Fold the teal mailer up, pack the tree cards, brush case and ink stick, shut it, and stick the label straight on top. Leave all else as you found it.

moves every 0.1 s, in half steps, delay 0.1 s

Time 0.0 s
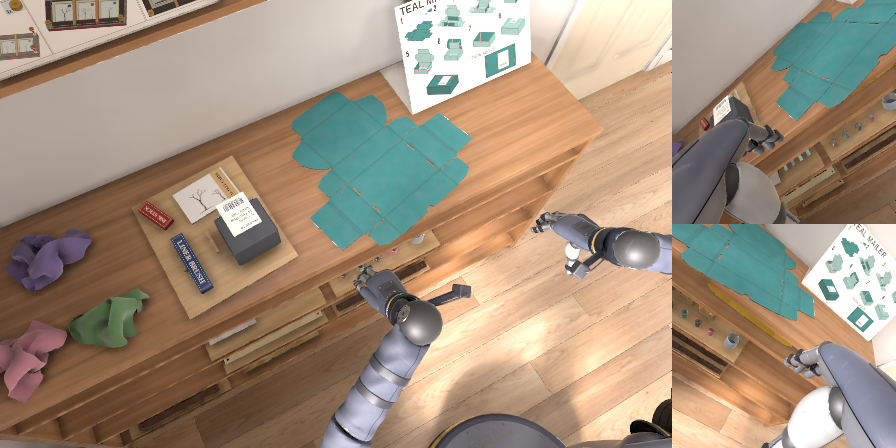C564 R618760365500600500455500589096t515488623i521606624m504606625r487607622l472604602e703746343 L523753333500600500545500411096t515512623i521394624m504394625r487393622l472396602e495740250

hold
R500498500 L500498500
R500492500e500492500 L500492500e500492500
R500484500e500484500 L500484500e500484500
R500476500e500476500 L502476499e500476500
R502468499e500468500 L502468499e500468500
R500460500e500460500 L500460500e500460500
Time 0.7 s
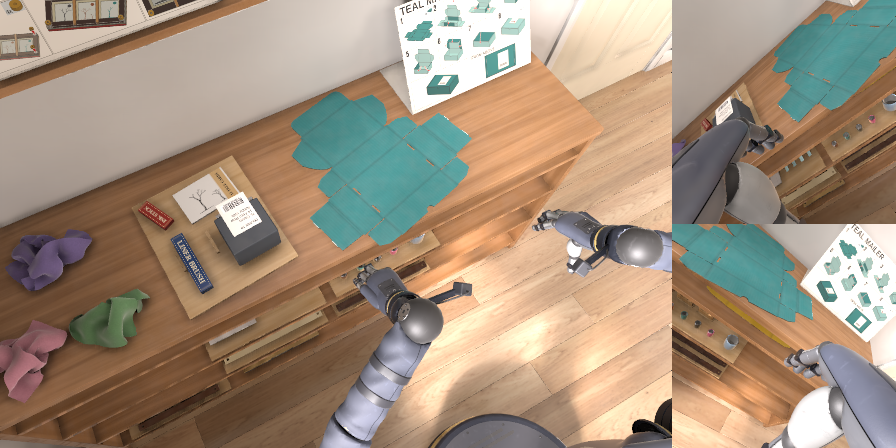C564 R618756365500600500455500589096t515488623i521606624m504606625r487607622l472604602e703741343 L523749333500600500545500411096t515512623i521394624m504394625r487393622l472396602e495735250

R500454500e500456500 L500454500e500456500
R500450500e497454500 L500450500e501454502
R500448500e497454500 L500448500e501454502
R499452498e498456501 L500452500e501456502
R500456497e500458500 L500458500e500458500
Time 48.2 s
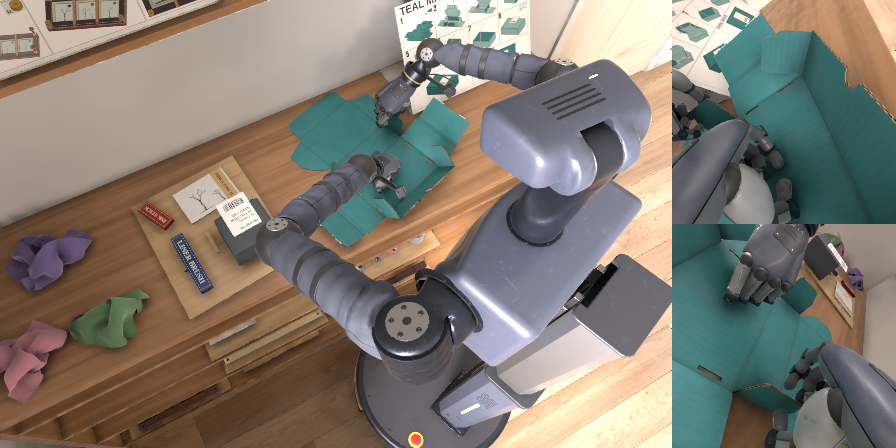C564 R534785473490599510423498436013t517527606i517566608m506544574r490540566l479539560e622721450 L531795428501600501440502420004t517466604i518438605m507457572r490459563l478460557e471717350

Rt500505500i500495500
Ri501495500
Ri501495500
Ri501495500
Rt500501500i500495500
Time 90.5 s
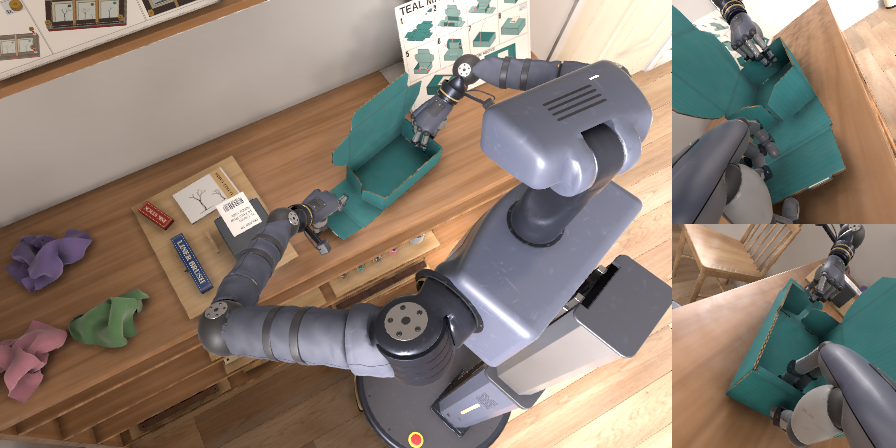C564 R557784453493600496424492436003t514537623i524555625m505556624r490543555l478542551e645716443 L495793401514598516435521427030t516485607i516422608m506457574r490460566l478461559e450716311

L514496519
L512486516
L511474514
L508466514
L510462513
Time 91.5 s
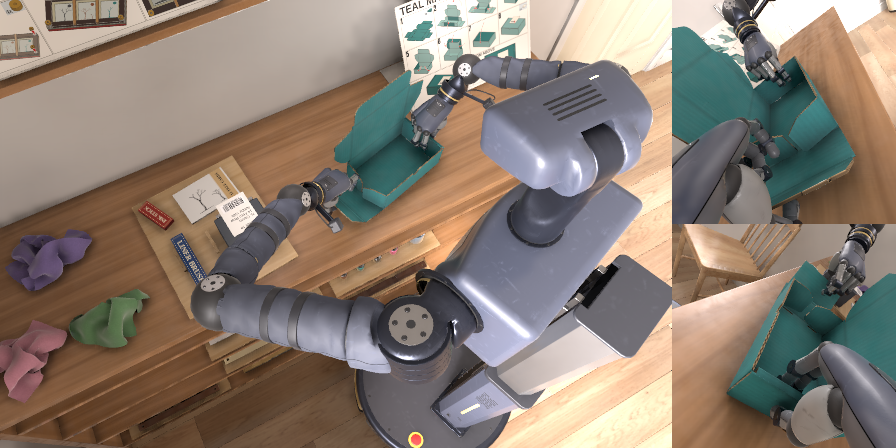C564 R557784454493600496424492436003t514537623i524555625m505556624r490543555l478542551e645716443 L502777408514598516435521427030t516485607i516422608m506457574r490460566l478461559e448704319

L520468523e502472526
L521472524
L522474526
L526476528
L526480528
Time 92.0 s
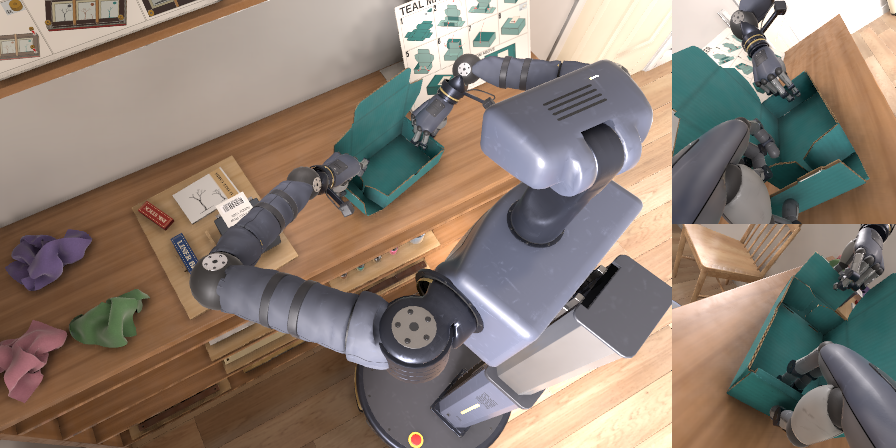C564 R557784454493600496424492436003t514537623i524555625m505556624r490543555l478542551e645716443 L508769414514598516435521427031t515485607i516422608m506457574r490460566l478461559e449697326

L527482530
L526482531
L524486529t501500500e514480535
L514492519e508484521
L504498509
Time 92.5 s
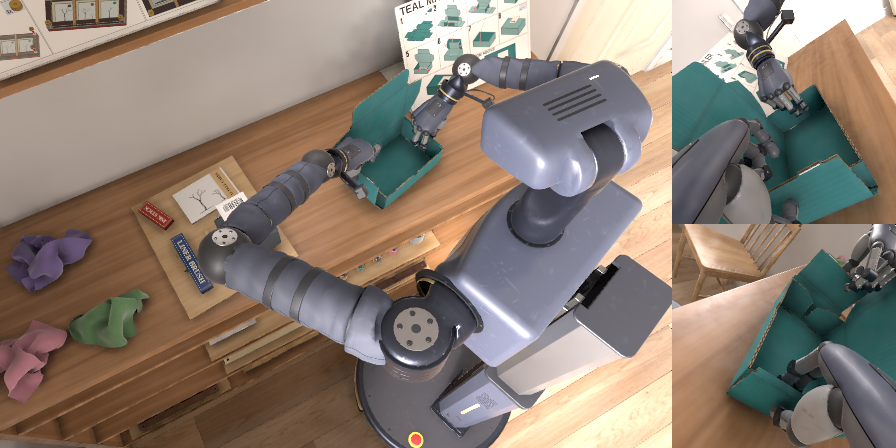C564 R557784454493600496424492436003t514537623i524555625m505556624r490543556l478542551e645716443 L515765421514598516435521427031t516485607i516422608m506457574r490460566l478461559e453693335

hold
hold
hold
L500502503
L492494496t500499500
L481480484
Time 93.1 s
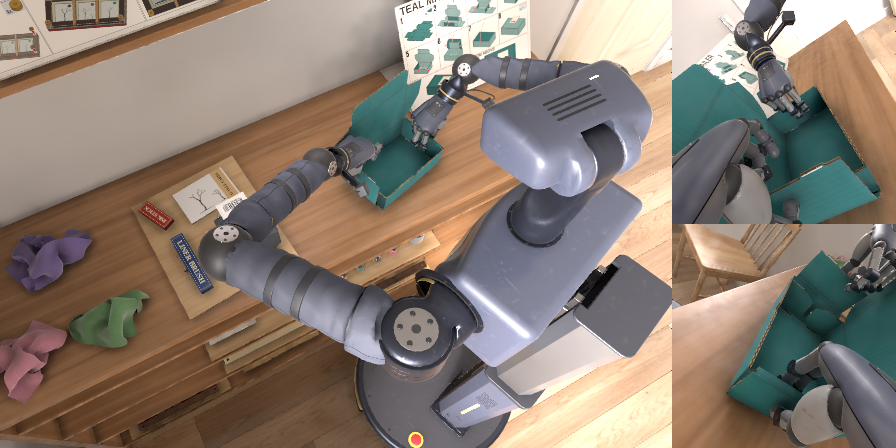C564 R557784454494600496424493436003t514537623i524555625m505556624r490543556l478542551e645716443 L515765421514598516435521427031t516485607i516422608m506457574r490460566l478461559e452692334

L468472471502500499500
L462474459502500496500t500499499
L456480448505500494500e473506420
L450488437507500492500t500501500
L446492428508500491500
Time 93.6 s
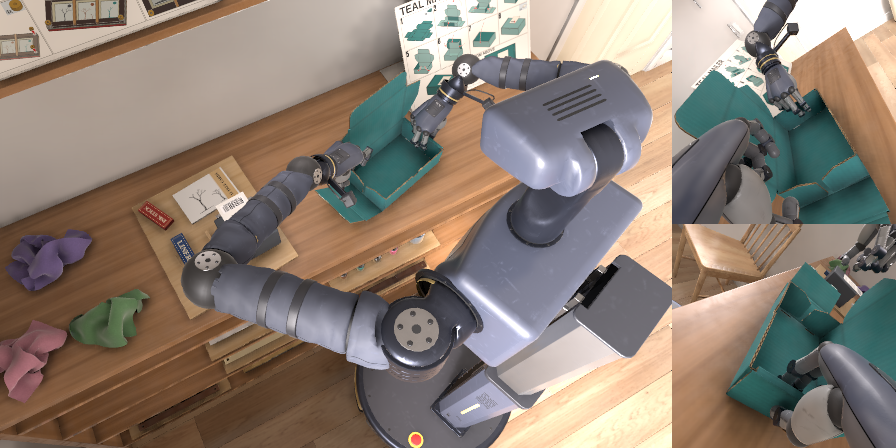C564 R557784453493600496424493436003t514537623i524555625m505556624r490543556l478542551e645716443 L506758410517597519436526428029t516483607i516422608m506457574r490460566l478461559e445693315

L441496422510502490500
L453500438508502491500
L478502471504500495500
L496502498
hold
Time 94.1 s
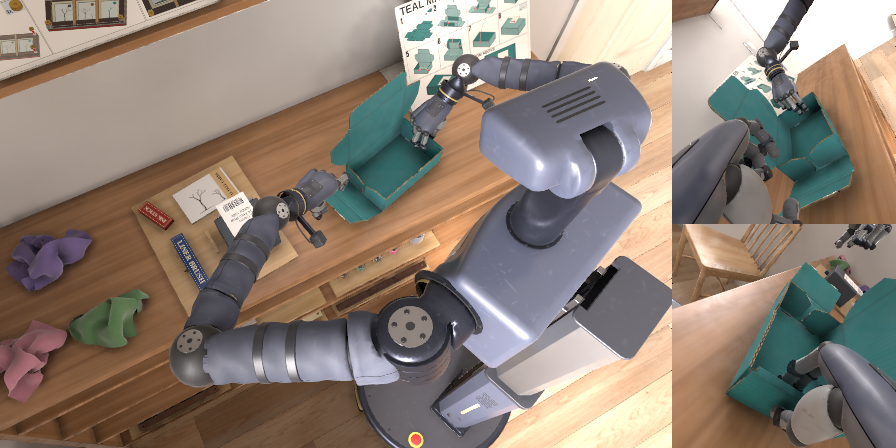C564 R557784453494600496424493436003t514537623i524555625m505556624r490543556l478542551e645716443 L496756395523594526438535430031t516485607i516422608m506457574r490460566l478461559e445700295

hold
Lt500500501i500499502m500500501
Lt501504508i501493510m499499512
Lt502513515i503483516m499490532
Lt499522515i503475513m499462547
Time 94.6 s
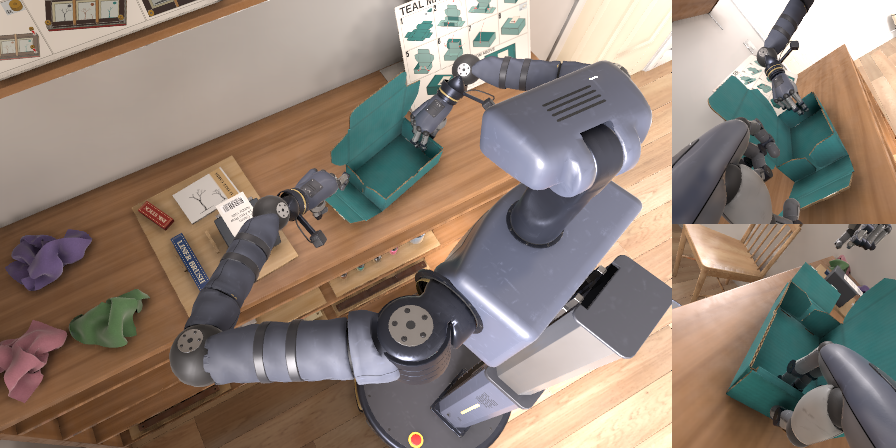C564 R557784453493600496424493436003t514537623i524555625m505556624r490543556l478542551e645716443 L496757395523594526438534430035t517487612i516417615m506457581r490460566l478461559e445700295

Lt499522508i505482506m501440538
Lm501448518
Lt499506499i505499500m501470502
hold
hold
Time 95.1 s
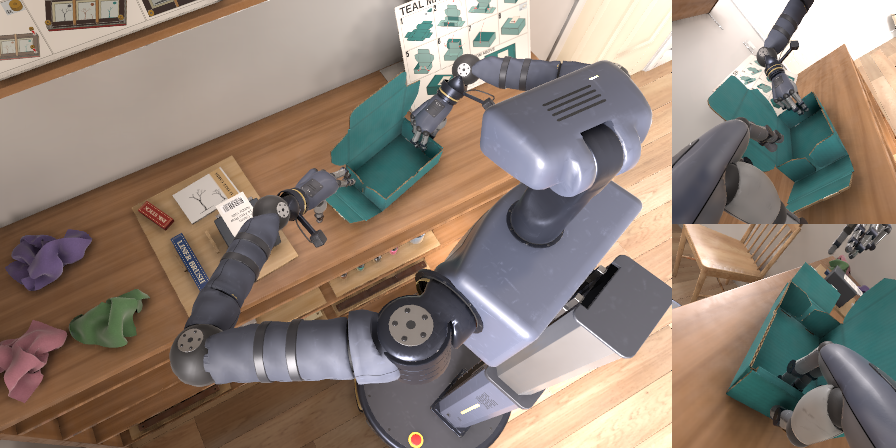C564 R557784453493600496424493436003t514537623i524555625m505556624r490543556l478542551e645716443 L496757395523594526438534430096t516511623i523395624m506395625r490460566l478461559e445700295

L492512496502500499500t499492501i500508501m500510500
L486522491503500498500t500489501i500512501m500513500
L483526488504500495500t500487500i500513500m500512500
L482524486504500495500t500488500i500511500m500512500
L483526488505500496500t500488500i500512500m500512500
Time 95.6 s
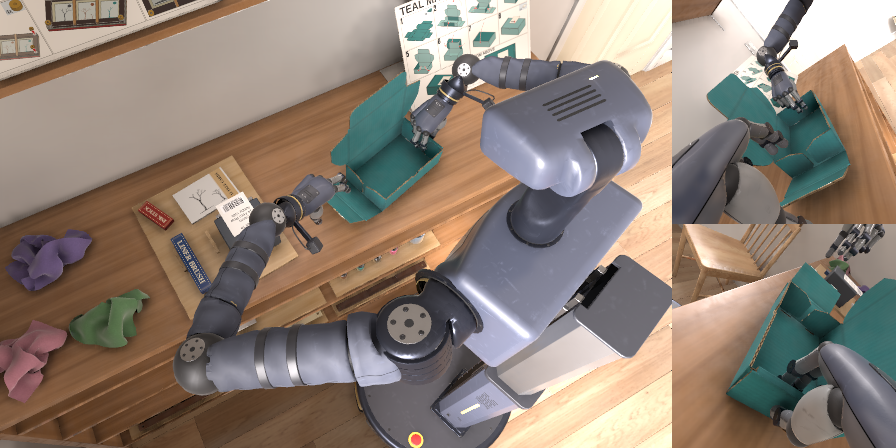C564 R557784453493600496424493436003t514537623i524555625m505556624r490543556l478542551e645716443 L493761393525593528438537431077t515499624i524408625m506407625r490460566l478461559e446706290

L483526488505500496500t500487500i500512500m500512500e507518480
L483526488t500496500i500501500m500501500
L483524488502500496500t500488499i500504499m500504499r500500498l500500499
L483526488504500495500t500501500i500501500m500501500r500500501l500500501
L483524488505500496500t500492500i500507500m500506500r500500499l500500499
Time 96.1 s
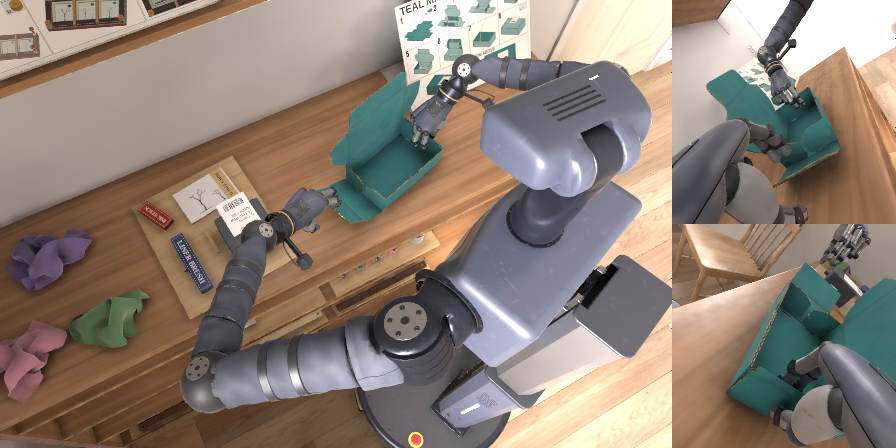C564 R557784453493600496424493436003t514537623i524555625m505556624r490543556l478542551e645716443 L489767389528591531440542432051t515484624i524419625m506418625r490460565l478461559e448711284

L490516493t500502500i500502500m500502500r500500501l501500501
Lt500494500i500503500m500502500l501500500
Lt500502500i500499500
Lt500502500
hold
hold
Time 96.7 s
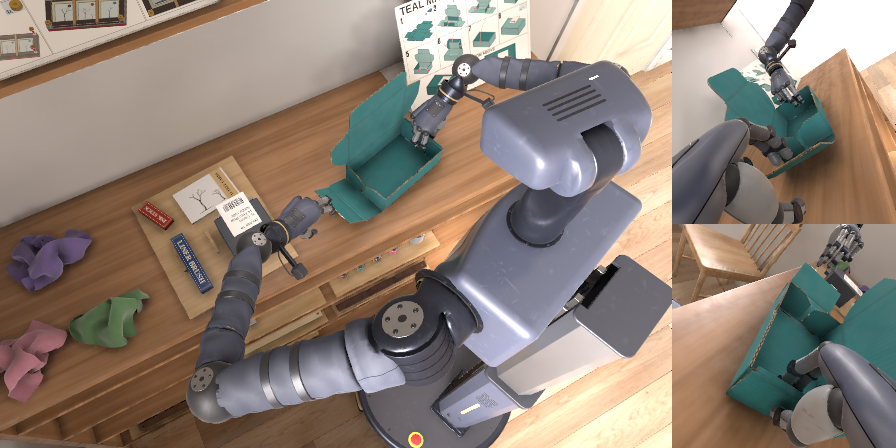C564 R557784453493600496424493436003t514537623i524555625m505556624r490543556l478542551e645716443 L488769387529590533440544433047t515484624i524422625m506422625r490460566l479461559e449713283

L500500503
hold
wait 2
L500528503
L501554502500498500500
L505560504
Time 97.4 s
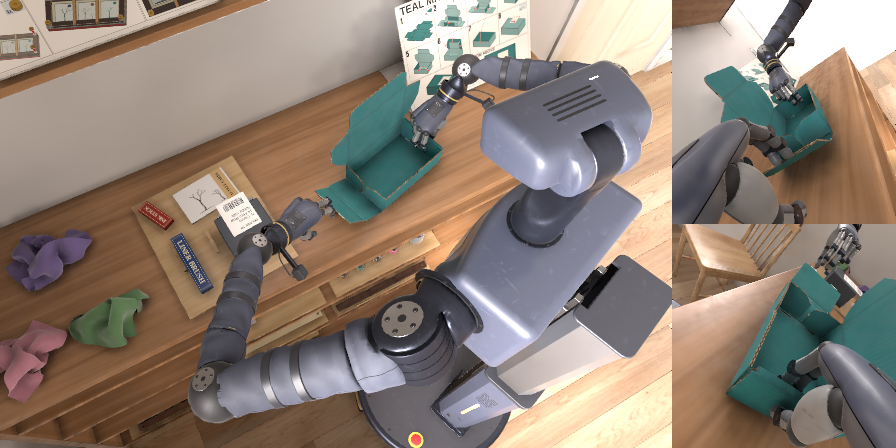C564 R557784453493600496424493436003t514537623i524555625m505556624r490543556l478542551e645716443 L488775387529590533440544433048t515485624i524422625m506422625r490460566l479461559e450716283

L506550508500498497500
L512532513502500496500
L517514520505500496500e507518512
L522496526508500494500e505512514
L525484526508500494500m500499500
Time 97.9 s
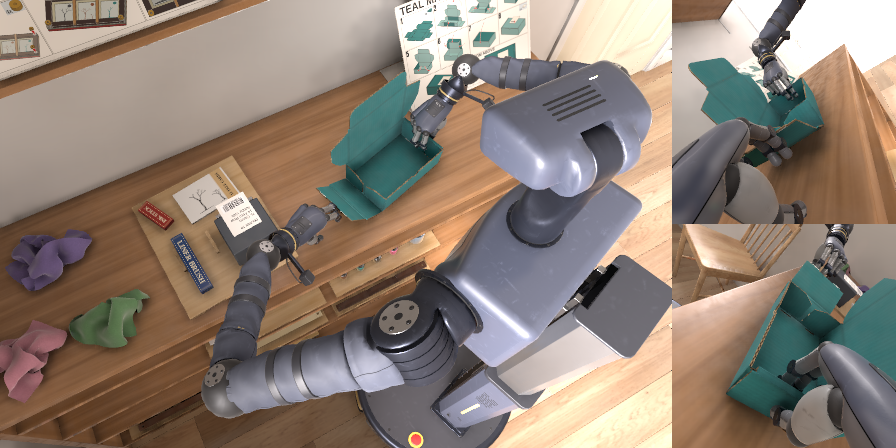C564 R557784453493600496424493436003t514537623i524555625m505556624r490543556l478542551e645716443 L492781390532587536442549434048t515485624i524422625m506422625r490460566l479461559e453722286

L525478526508500494500
L523474528508500491500
L523474528508500491500m501499501
L523474528510500493500
L525476526508500491500
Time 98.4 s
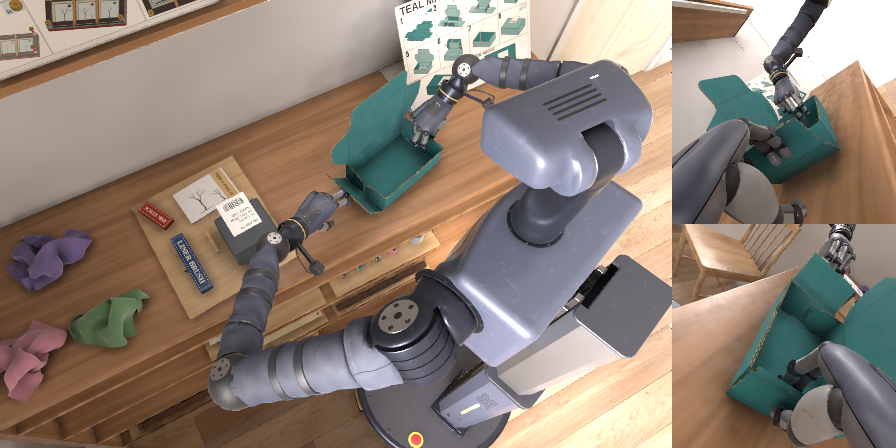C564 R557784454493600496424493436003t514537623i524555625m505556624r490543556l478542551e645716443 L499774397538582543446557439048t515485624i524422625m507421626r490460566l479461559e454726289

L526480528508500491500
L527484530510500493500
L526486531510498493500e512522519
L526492531508498491500m499499500e513524520
L527496532508500491500e520532520
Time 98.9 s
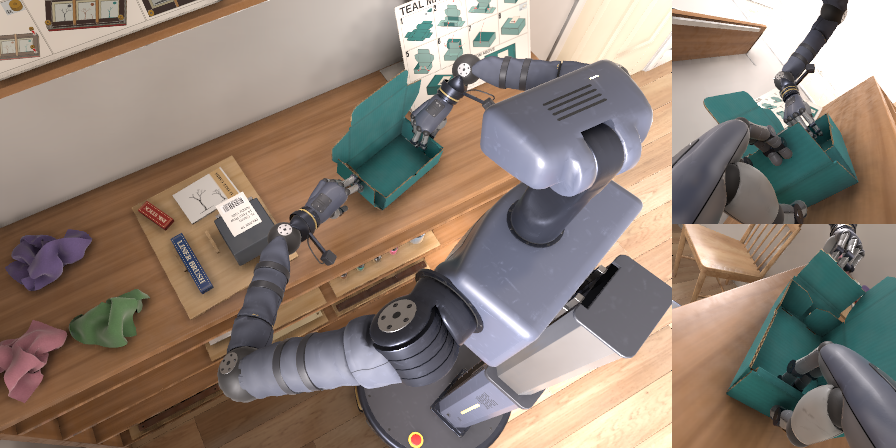C564 R557784454493600496424492436003t514537623i524555625m505556624r490543556l478542551e645716443 L507769404543575550451566443048t515485624i524422625m507422626r490460566l479461559e457732294

L528498531507500492500e527538520
L526502528506500495500m500500499
L516504518
Li500498500m500501500
hold
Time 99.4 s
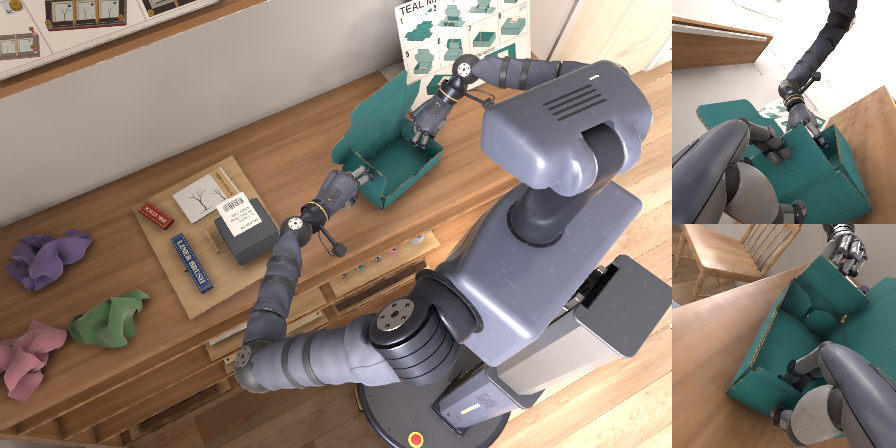C564 R557784454493600496424492436003t514537623i524555625m505556624r490543556l478542551e645716443 L512768410546571554453571447048t515485624i524423625m506421625r490460566l479461559e462738297

hold
L510508513
L518514524
L520518527i500498501
L519518526
L517520522
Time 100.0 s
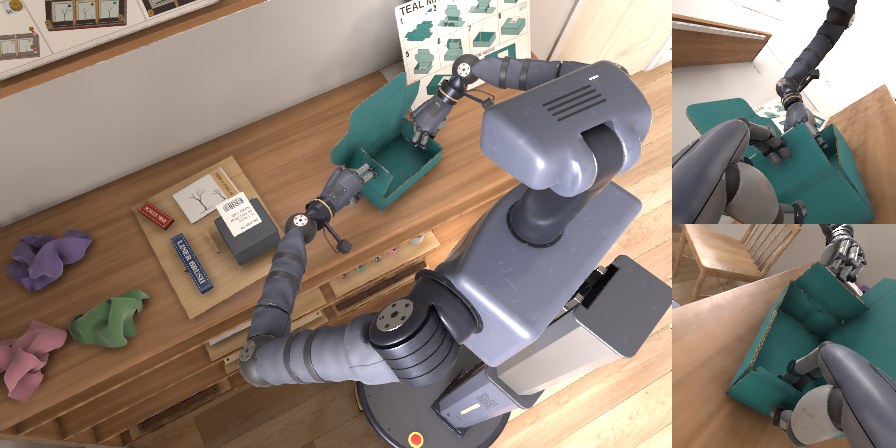C564 R557784453493600496424493436003t514537623i524555625m505556624r490543556l478542551e645716443 L516771413546571553453571447048t515485624i524421626m506422626r490460566l479461559e465741302

L514520522497500502500
L511518522490500507500i501499500
L510514520484500512500
L509512516479500518500i500501499m500499500e451426554
L511508514474500522500
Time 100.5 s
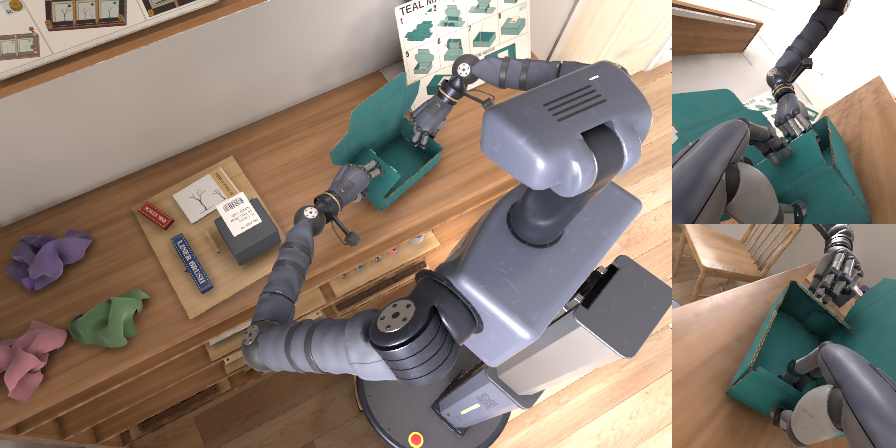C564 R557784453493600496424493436003t514537623i524555625m505556624r490543556l478542551e645716443 L520775418542577548449563442048t515484624i524421626m506422625r490460566l479461559e460734312

L508508514471500524500
L506508511472500523500
L500506507482500516500
hold
Lm500500501
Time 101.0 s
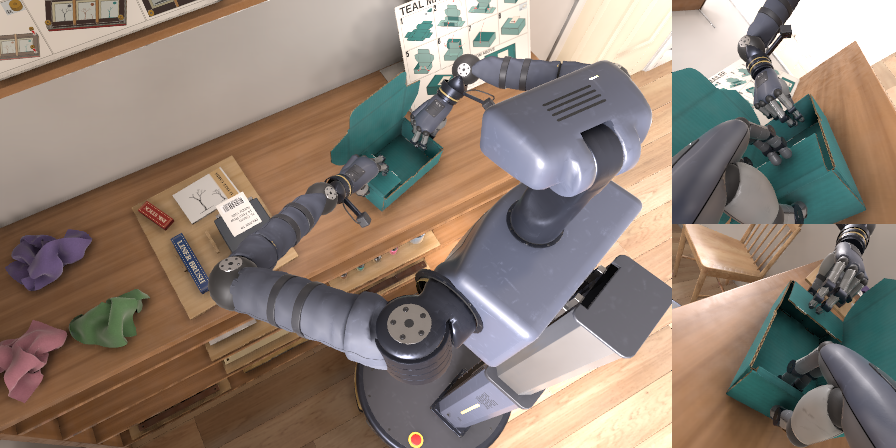C564 R557784453493600496424492436003t514537623i524555625m505556624r490543556l478542551e645716443 L521777419527591531440541431049t515485624i524422625m506421625r490460566l479461559e453708329

hold
Lt500497500i500503500m500503500
L501508504490500507500t500495500i500505500m500511500
L504510505482500513500m500507500
L502510506478500517500t500501500i500504500m500500499
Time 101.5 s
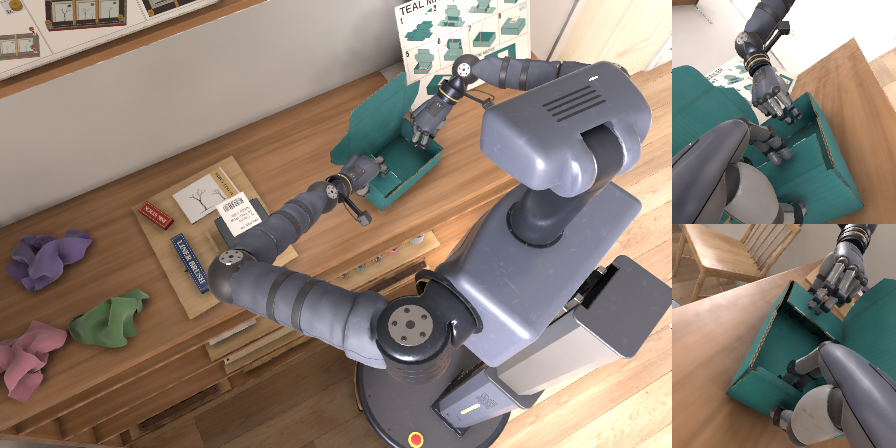C564 R557784453494600496424493436003t514537623i524555625m505556624r490543556l478542551e645716443 L521777419524593527438536430044t515483624i524425625m506424626r490460566l479461559e454700336

L499512506477500520500i500504500
L498514504479500518500i500504500
L498514504482500516500t500496500i500501500m500503500
L497512502485500514500t500492500i500502500m500505500r500500499l500500499
L497510502489500508500r500500498l500500498
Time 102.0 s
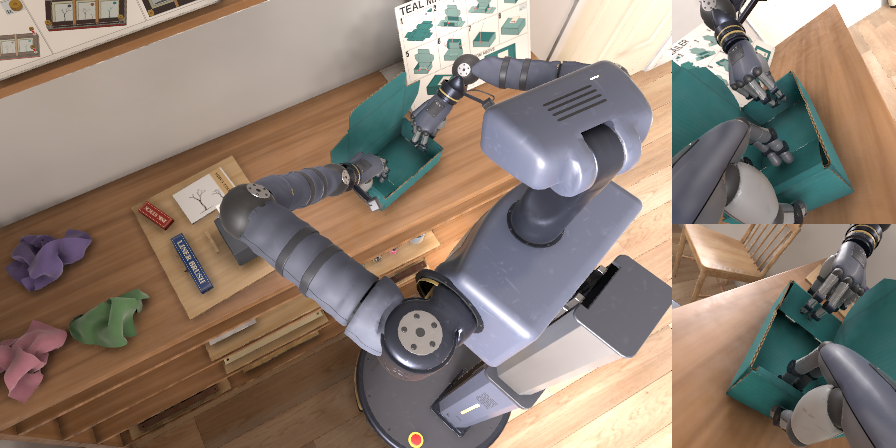C564 R557784453493600496424493436003t514537623i524555625m505556624r490543556l478542551e645716443 L520780419509599510435513425041t515482624i524429625m506424625r490460566l479461559e465680353

L497510502t500493499i500503500m500504500
L498508501498500501500t500495499i499504500m500505500r500499498
L498506501t500495499m500505499l500500499
Lt501495499i499504499
Lt501494499i500504499m500504499r499500499
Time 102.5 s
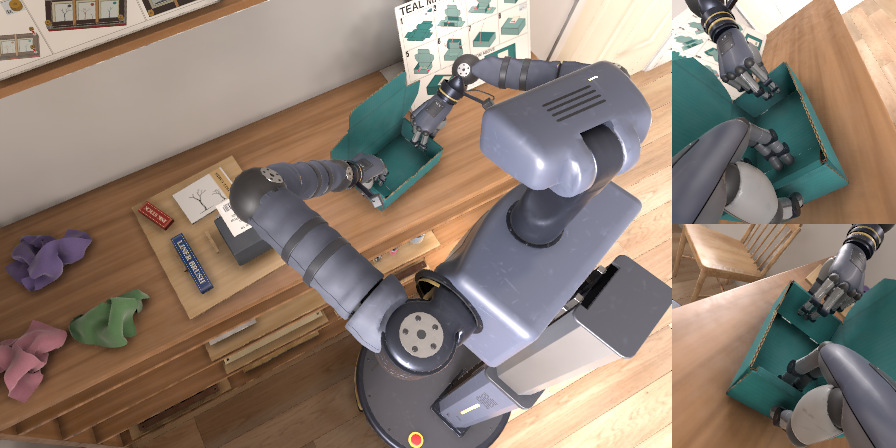C564 R557784453493600496424493436003t514537623i524555625m505556624r490543556l478542551e645716443 L520782418506600507435509425030t515476624i523432625m506429625r491459563l479461557e466679354

Lt501492499i500505499m500504499r499500498l500500499
Lt501491498m500504499l500499498
L500504503t501490498i500505499m500505499
L500506503t501488498i499506499m500505499
L498506501t501488498m500505499r500499499
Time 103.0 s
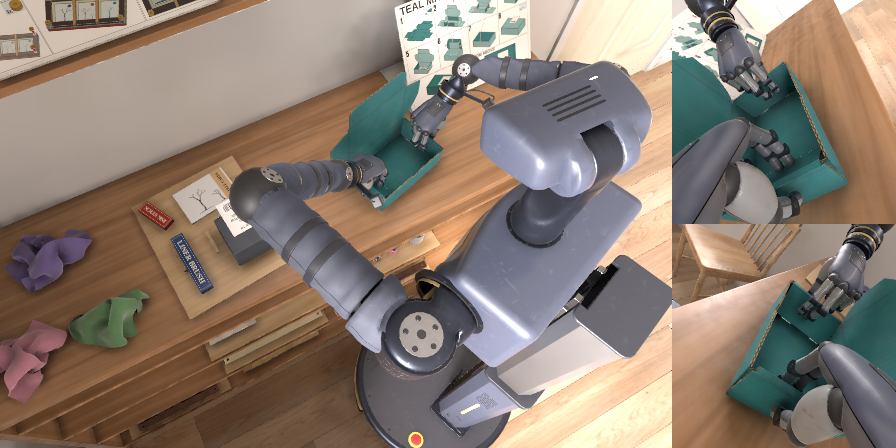C564 R557784453493600496424493436003t514537623i524555625m505556624r490543556l478542551e645716443 L520782418506600507435509425027t515474624i524434625m506432624r490459561l478460555e466680354

Lt502486497i499506499m500505499
L497506502t502485496i499507498m499506498
Lt502485496i499508498m499507498r500500499l501500499
L500508503t502485496i499509498m499507498
L500508503t502485496r500500499
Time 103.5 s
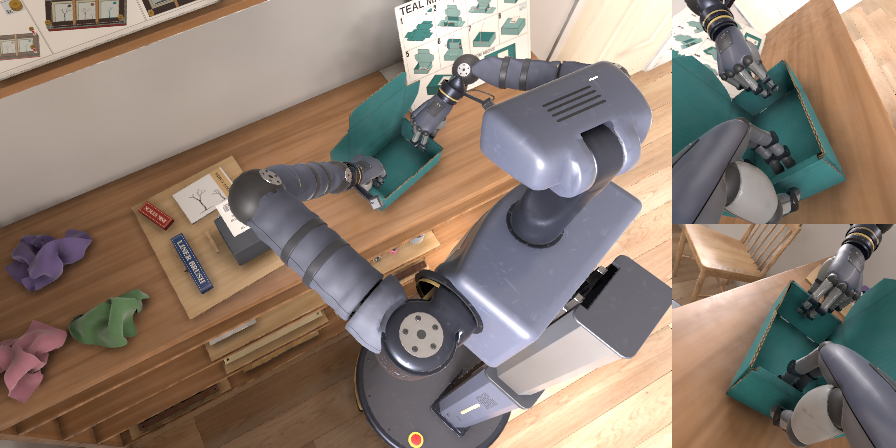C564 R557784453493600496424493436003t514537623i524555625m505556624r490543556l478542551e645716443 L519782417506600506435509425018t515470623i523438625m506436624r490459560l479460554e466680354

L500506503t502484495i499508497m500506498r500499499l500500499
L500506503t502483495i499508497m500506498
L500508503t502483495i499509497m500507498r500499499
L500508503t502482495i499510497r500500499l500499499
L498508501t502481494m500508497
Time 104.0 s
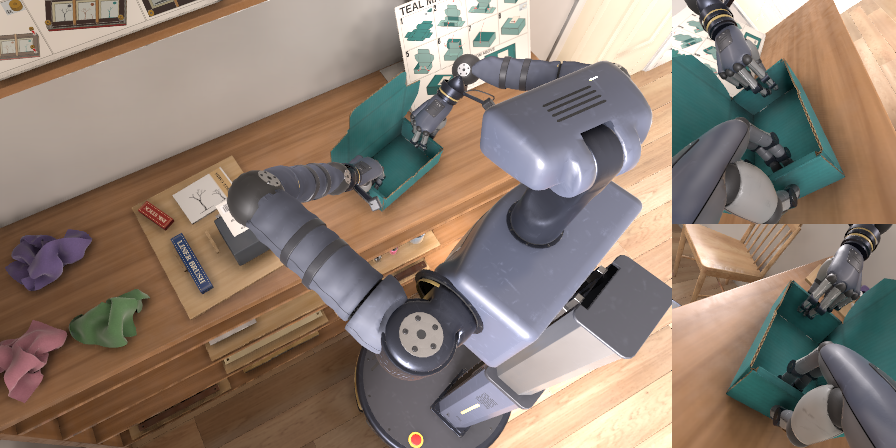C564 R557784453493600496424493436003t514537623i524555625m505556624r490543556l478542551e645716443 L519782417506600507435509425013t515467623i523439625m506437624r490458559l478459553e465680353

Lt502481493i499511496m500509496r500500499
L498508501t502480493i498512496m500510496r500499499l500500499
L497508500t502479492i498513495
Li498514495m499511496r500499499
L496510498t502478491m499512495r500500499
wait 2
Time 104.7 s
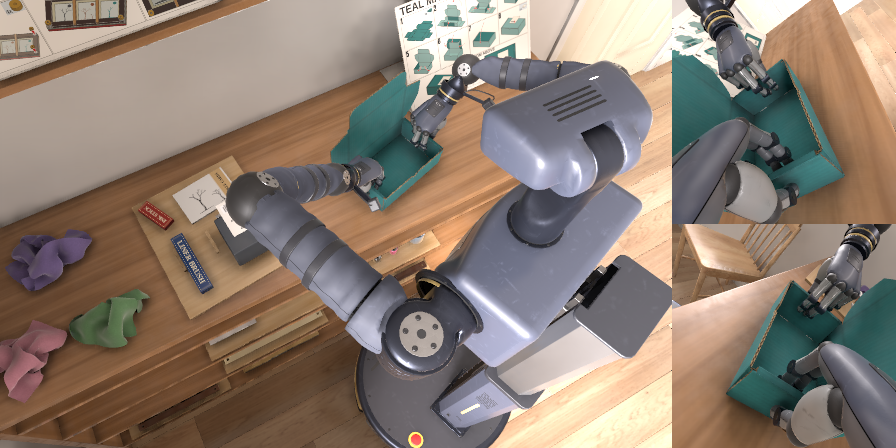C564 R557784453493600496424492436003t514537623i524555625m505556624r490543556l478542551e645716443 L518782417506600507435509425013t515465623i523439625m506437624r490457557l478459552e465680353

L496508498502500496500
L495506496507500492500
L495506496508500491500
L495504496510500490500
L496502495510500490500t502480492i498516494m499513494r500500499l500499499
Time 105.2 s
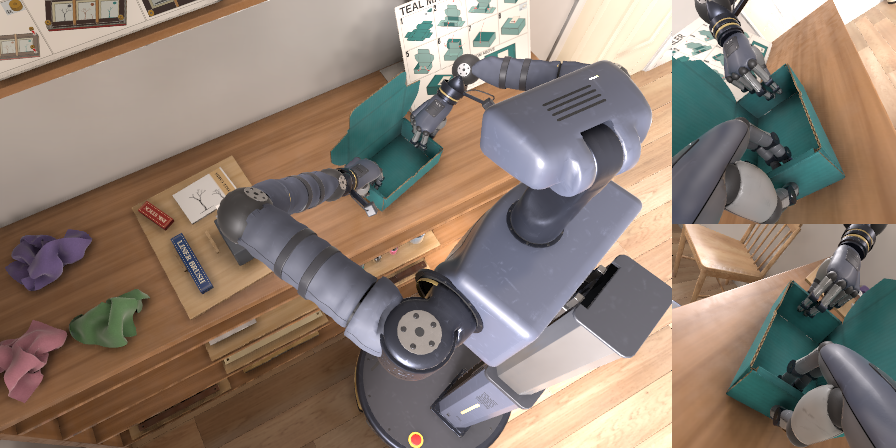C564 R557784453493600496424492436003t514537623i524555625m505556624r490543556l478542551e645716443 L518782416512598514435518426012t515464622i524438625m506436625r490457557l478459552e459688346

L495502496512500489500
L495502496512500489500
L495500496512500489500
L496500498512500489500
L493500498512500489500t502482493m500515492
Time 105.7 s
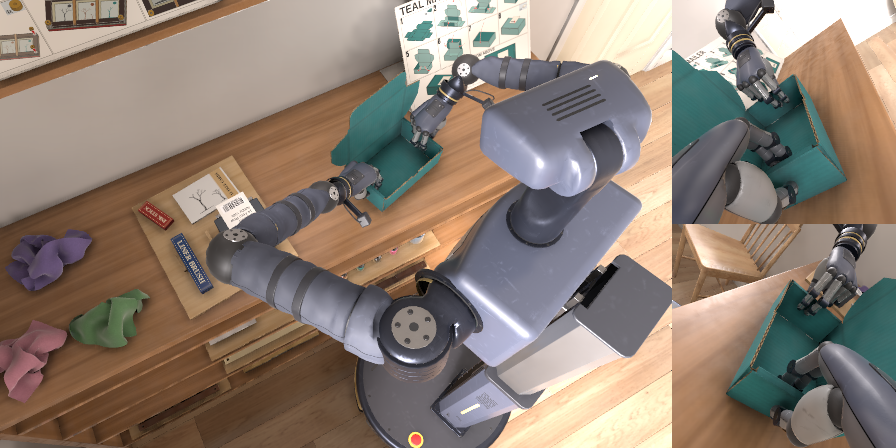C564 R557784453493600496424492436003t514537623i524555625m505556624r490543556l478542551e645716443 L518782416521595524438532428012t515464622i525438625m506436625r490457556l478458551e453703333

L493500498508500494500
hold
Lt501484494i496517493
hold
L498502501500500500500
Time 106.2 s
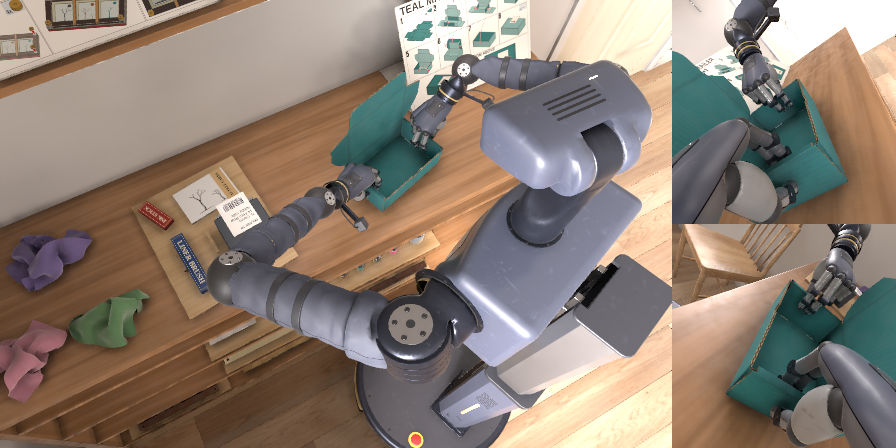C564 R557784453493600496424492436003t514537623i524555625m505556624r490543556l478542551e645717443 L518782416523594527438535430011t515463622i523437626m507436625r490457556l478458551e453708329

hold
L497500502
hold
R504520502498500497500 L500502503500500500500
hold
hold
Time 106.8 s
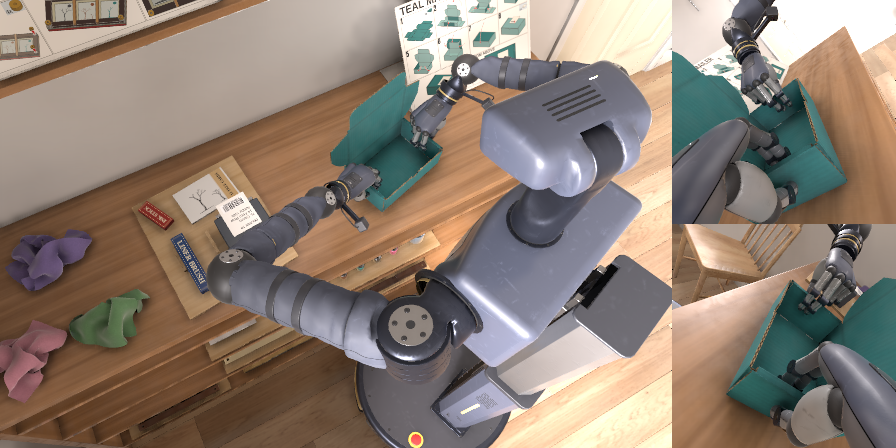C564 R557784453494600496424493435003t514537623i524555625m505556624r490543556l478542551e644717443 L518782416523594526438535429011t515463622i523438625m507436625r490457556l478458551e453707330

hold
hold
L497500502500500497500
L496498501502500496500
L496500501505500496500
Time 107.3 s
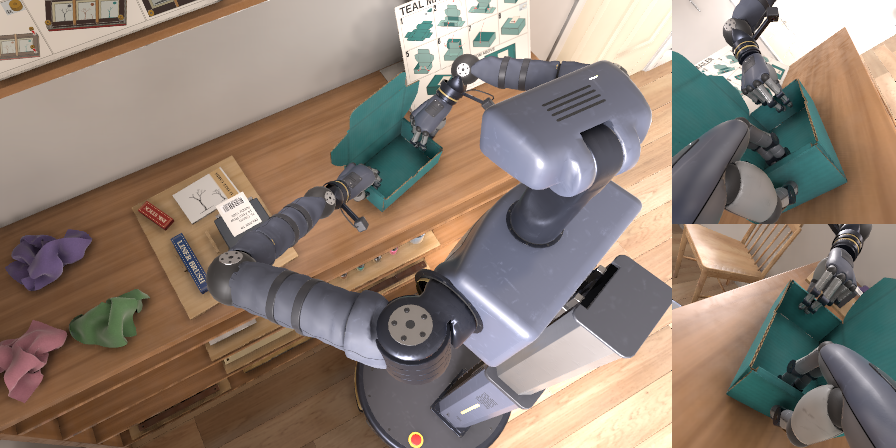C564 R557784453494600496424493435003t514537623i524555625m505556624r490543556l478542551e644717443 L518782416524593526439536430010t515463622i523439625m507437624r490457556l478458551e453709328

L496500501
hold
L497500502502500499500t502485495i498516493
L497500502503500498500
L496500501
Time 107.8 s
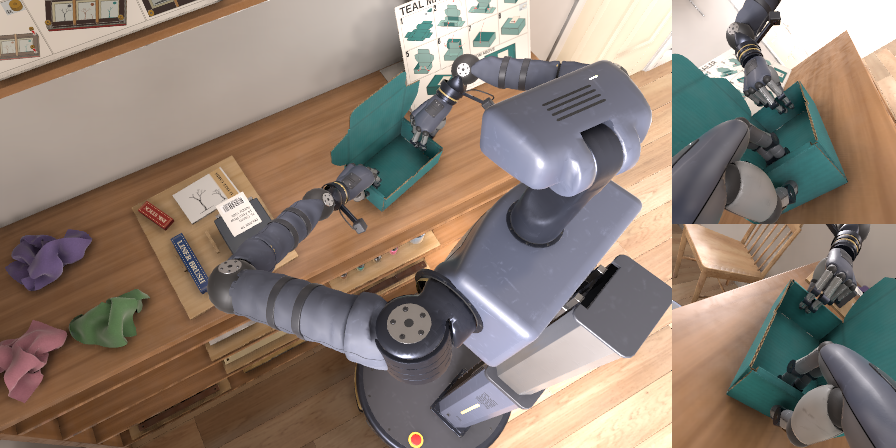C564 R557784453494600496424493435003t514537623i524555625m505556624r490543556l478542551e644717443 L518782415525592529439538431009t515463622i523440625m507438624r490457556l478458551e453712326

hold
hold
hold
hold
hold
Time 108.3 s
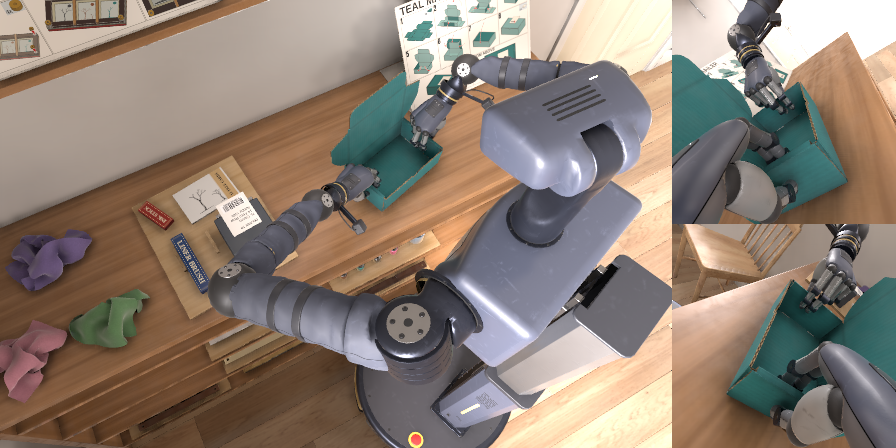C564 R557784453494600496424493435003t514537623i524555625m505556624r490543556l478542551e644717443 L518782415525592529439538431008t515462622i523440624m507438624r490457556l478458551e453712325

hold
hold
hold
Lt501487495
hold
hold
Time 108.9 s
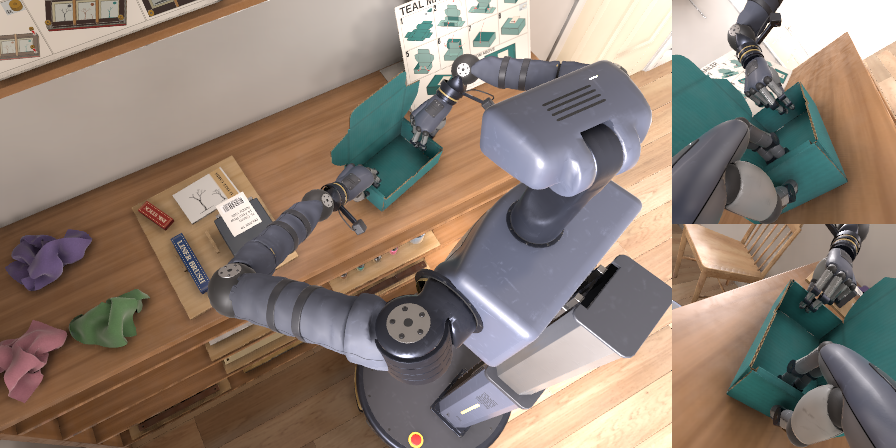C564 R557784453494600496424492435003t514537623i524555625m505556624r490543556l478542551e644717443 L518782415525592529439538431008t515462622i523440624m507439624r490457556l478458551e453712325

L497500502502498499500
hold
L497500502500500497500
hold
L498500501503500498500
hold
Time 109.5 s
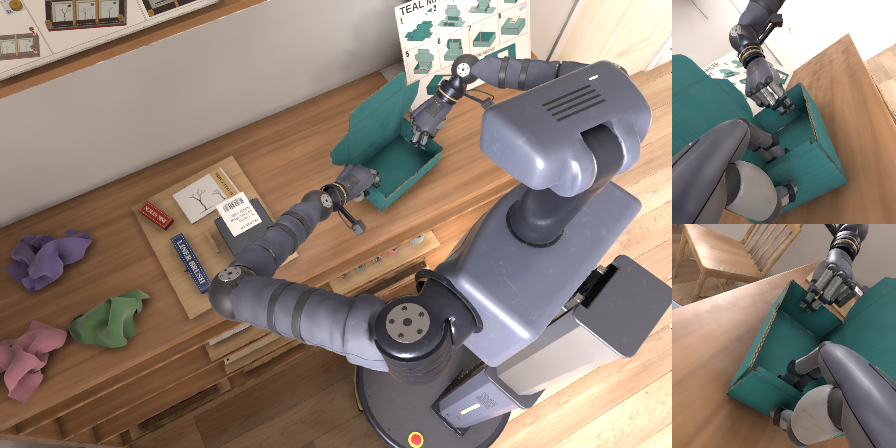C564 R557784453494600496424492435003t514537623i524555625m505556624r490543556l478542551e644717443 L518782415526592530440540431007t515462622i523441624m507439623r490457556l478458551e453714324

hold
L501506504494500505500t501485495i498516493m498514493
L502512506486500511500
L503514508484500515500
L503518508484500515500t501484495i498513495m500512495
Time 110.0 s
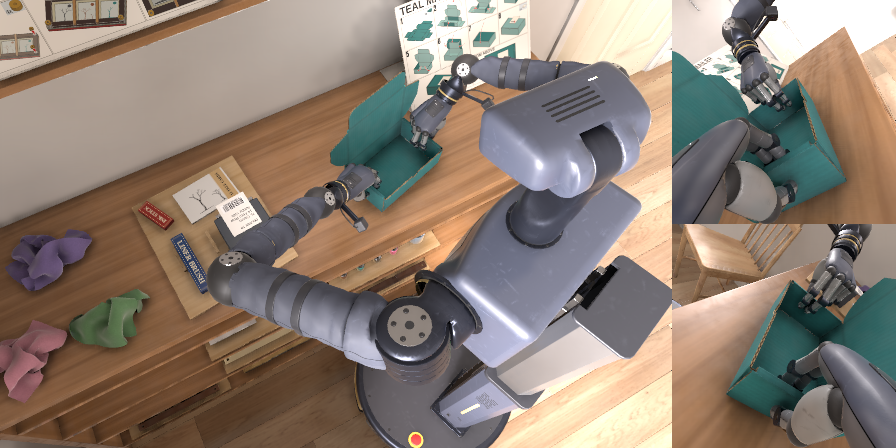C564 R557784453494600496424493436003t514537623i524555625m505556624r490543556l478542551e644717443 L518783416520595523437531429004t515462622i523444623m505442623r490457556l478458551e454703333

L500526507482500513500
L500532507481500514500
L502536506479500516500t504477490i498510496m501509496
R504522502 L502536506482500516500
L501536504487500510500
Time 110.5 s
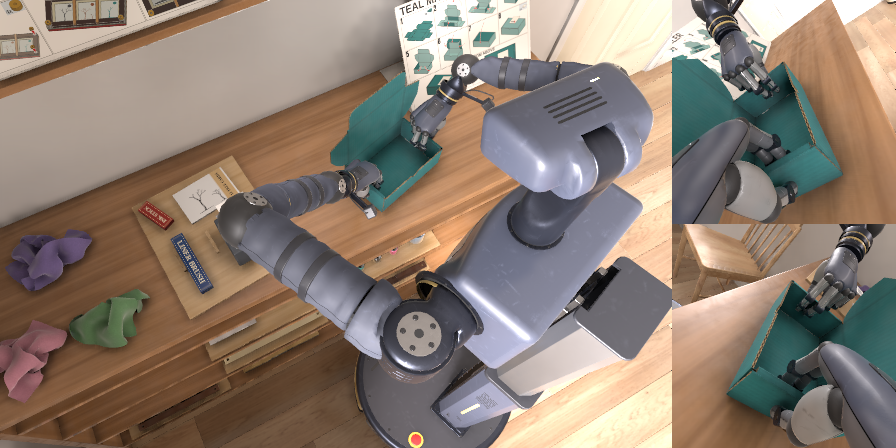C564 R557784453494600496424493436003t514537623i524555625m505556624r490543556l478542551e644717443 L518784416507599510435512425004t515463622i524445623m506443622r490457555l478458551e463684351

L500534503
hold
hold
R504510502t504523490i497488495m501489494 L500518503t503479492i498509497m499508498
R504500502t504521491m501490495 L500504503t503480492i498508497m499507498
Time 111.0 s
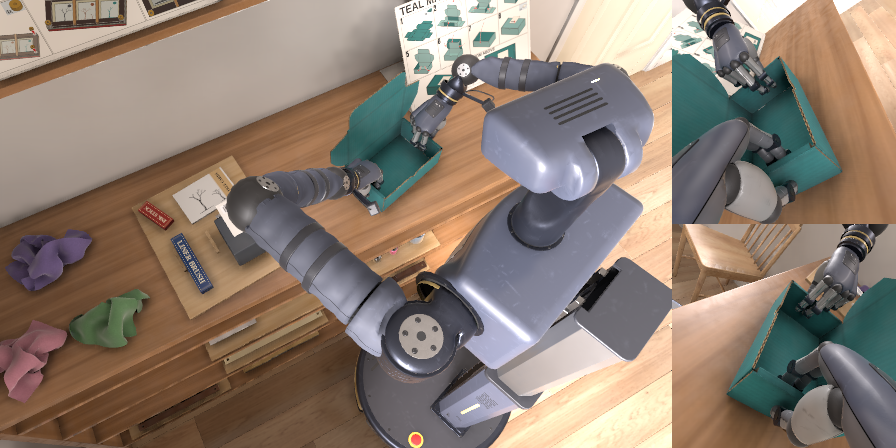C564 R557784453494600496424493436004t514537622i523555625m505556624r490543556l478542551e644717443 L518784416505600508434509425004t515462622i524444624m507442622r490457556l478458551e465682353

R504490502499502498500t504520492i498488495 L499492506t503482493
R501482502500506500500t504519492 L496482508499504498500
R499482498500514500500i498488495 L490480513500510500500i498508497
R495490494500520500500t503518493 L479484518500516500500t503483493e475542474
R492498496500524500500 L472492529500520500500e482558476
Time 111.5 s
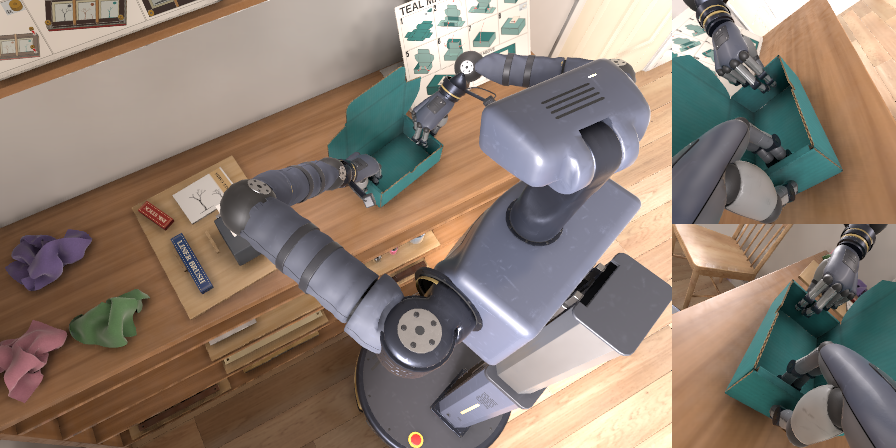C564 R557781453494600496418493443004t515537623i523555625m507557625r490543556l478542551e647714443 L515781419506600506429508430005t515462622i524444624m506442623r490457556l478458551e461685348

R492502499498526501500 L469498536500522500500e489568478
R493506498498522501500i498490496m498490495 L469504536500522500500e501564492
R495510496500516500500 L474508529500520500500e511552504
R498510497 L483510520502514499500e513536510
R500512500501504502500 L491512512502508499500e509524506
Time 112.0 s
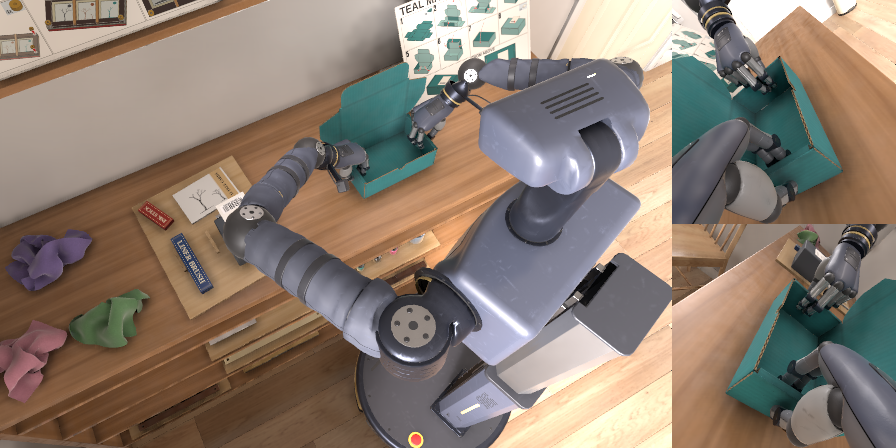C564 R555782453494600497410493457004t514537623i523555625m505557625r490543556l478542551e649712442 L508781427507600505418509444005t515462622i524444624m506442624r490457556l478458551e461700347

R500514500 L496514505t502481493i498509497m499509496
R500512500500500500500 L498516501
R500508500
hold
hold
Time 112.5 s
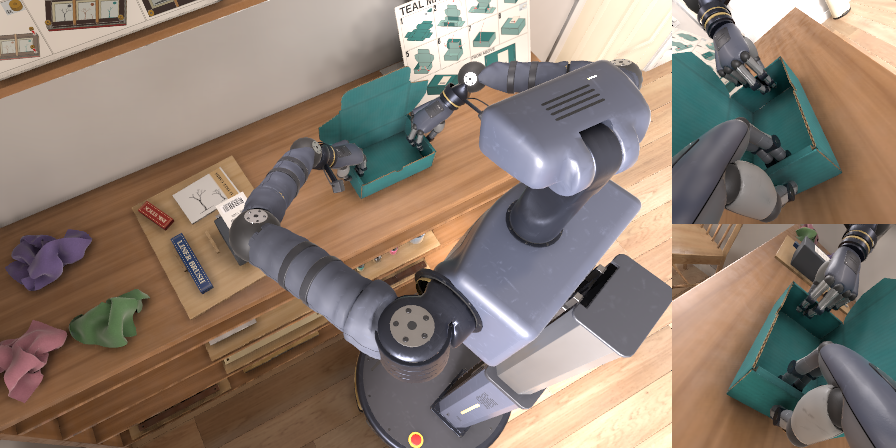C564 R555784453493600497409493458004t514537623i523555625m505557624r490543556l478542551e649713442 L507784428508600505417509445004t514462623i523444624m506442624r490457556l478458551e462703347

R498500501
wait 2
R500502500 L500504500
Rt502515495i499491497m500492496 Lt503484494i499508497m500508497
Rt501506498i500496498m500497498 Lt501493498i499503499m500503499
Rt500499500i500501500m500501500 Lt500501500i500499500m500499500
Rt500498500i499502500m500502500 Lt500502500i500498500m500498500
Rt500497500i500503500m500503500 Lt500503500i500497500m500497500
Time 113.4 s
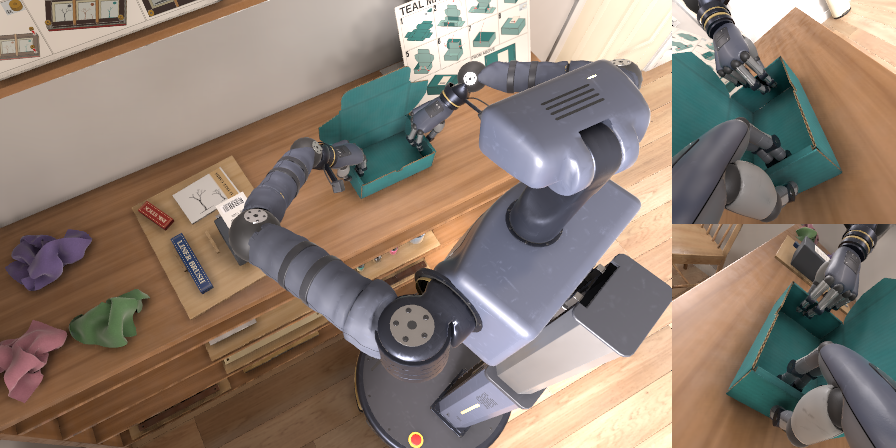C564 R555784453493600497410493458007t514536623i524557625m505558625r490543556l478542551e649713442 L507784428507600505417509445007t514464623i523443625m506441624r490457556l478458551e462703347

Rt500496500i500504500m500504500 Lt500504500i500496500m500496500
Rt500489501i500512500m500510500r500499504l501498502 Lt500510501i500490501m500490501r500501504l501502503
Rt501491501m500510500l500499503 Lt501510501i500490501m500492501l500501503
Rt501493501i500508500r500498507l501498506 Lr500502507l500501503
Rm501503501r500498507 Lm500498501r500501506l501502504
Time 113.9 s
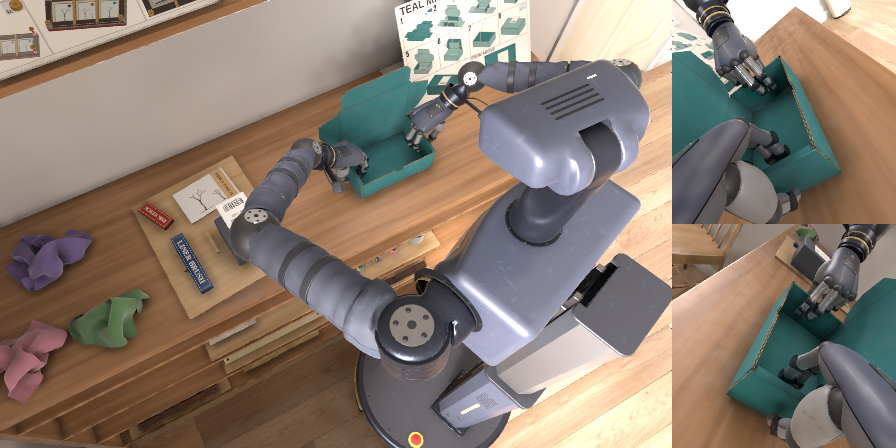C564 R555784453493600497410493458028t515525624i523568625m505569625r490542559l478540554e649713442 L508784428507600505417509445027t515474624i523432625m506431625r490458559l478459553e462703347

Rr500500506l500500503 Li500499500r499500506
Rr500500506l500500502 Lr499500505l501501503
Rr500500506 Lt500501500i500499500r500500505
Rr500500506 Lr500501505l500500502
Rr500500505l501500501
